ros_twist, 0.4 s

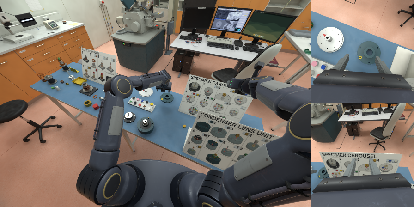R 564 -381 331, 81 -14 -57, -17 -99 0, 40. L 689 9 119, 43 -1 -90, -3 -100 -1, 80. Base. Camera 50 7 726, 63 7 -77, 11 -99 0

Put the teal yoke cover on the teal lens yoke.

right_twist: {linear: {x: 0.000, y: -0.002, z: -0.001}, angular: {x: 0.00, y: 0.00, z: 0.00}}
right_gripper: {position: 0.040}
left_twist: {linear: {x: 0.056, y: -0.087, z: -0.094}, angular: {x: 0.01, y: 0.16, z: -0.07}}
left_gripper: {position: 0.080}
cmd_vel: {linear: {x: 0.000, y: 0.000}, angular: {z: 0.000}}
